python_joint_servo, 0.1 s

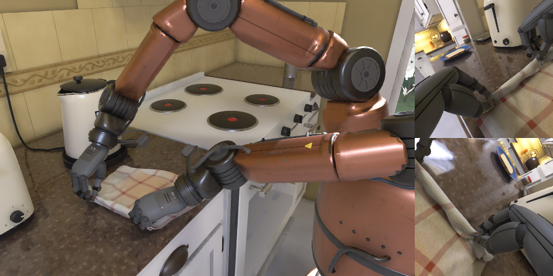R joints 41 42 -26 85 74 37 -119, 402 -599 939, 1 -6 -100, 100 0 1, 0, tips 12 37 103, 16 47 105, 3 44 104, -11 40 102. L joints -31 102 48 61 -145 40 125, 405 -454 937, 1 -56 -83, -93 29 -21, 0, tips 13 -34 103, 14 -47 104, 6 -37 54, -8 -36 48. Torso joints 202. Camera 740 -81 1353, -76 -48 -43, -53 85 0
right.servo_j([0.717, 0.734, -0.455, 1.487, 1.300, 0.639, -2.081])
right.gripper.move(0.000)
right.move_thumb(0.012, 0.037, 0.103)
right.move_index(0.016, 0.047, 0.105)
right.move_middle(0.003, 0.044, 0.104)
right.move_ring(-0.011, 0.040, 0.102)
left.servo_j([-0.538, 1.775, 0.838, 1.069, -2.523, 0.706, 2.188])
left.gripper.move(0.000)
left.move_thumb(0.013, -0.034, 0.103)
left.move_index(0.014, -0.047, 0.104)
left.move_middle(0.006, -0.037, 0.054)
left.move_ring(-0.008, -0.036, 0.048)
torso.move(0.202)

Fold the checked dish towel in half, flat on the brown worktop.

right.move_thumb(0.015, 0.057, 0.093)
right.move_index(0.017, 0.033, 0.099)
right.move_middle(0.004, 0.039, 0.101)
left.gripper.move(0.019)
left.move_thumb(0.012, -0.016, 0.104)
left.move_index(0.013, -0.063, 0.105)
left.move_middle(0.006, -0.037, 0.059)
left.move_ring(-0.008, -0.035, 0.053)
